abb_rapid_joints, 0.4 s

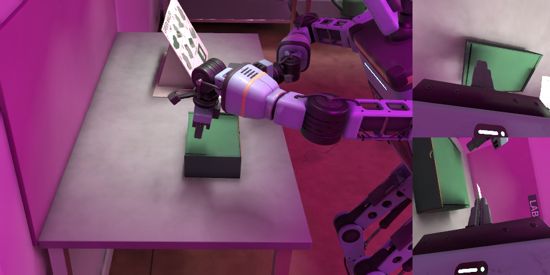R joints 91 66 -84 136 -17 -43 3, 523 -167 163, 88 47 -9, 10 0 100, 0. L joints 121 10 -88 52 97 -81 35, 667 52 136, 11 -22 -97, -13 -97 21, 0. Torso joints 403. Base. Camera 751 1245 888, -7 -84 -54, -100 8 2
T_ROB_R: MoveAbsJ [90.8,65.7,-83.6,136.3,-17.2,-42.7,3.4], vmax, fine, tool0;
T_ROB_R: g_MoveTo 0.3;
T_ROB_L: MoveAbsJ [121.4,10.2,-88.1,52.3,96.9,-81.1,35.0], vmax, fine, tool0;
T_ROB_L: g_MoveTo 0.0;
Set_torso [402.7];
Set_base [0.0,0.0,0.0];

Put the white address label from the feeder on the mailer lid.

T_ROB_R: MoveAbsJ [92.6,46.2,-86.6,126.8,-14.7,-51.3,0.6], vmax, fine, tool0;
T_ROB_R: g_MoveTo 0.1;
T_ROB_L: MoveAbsJ [121.5,10.3,-88.1,52.3,97.0,-81.2,35.1], vmax, fine, tool0;
Set_base [0.1,0.0,0.0];
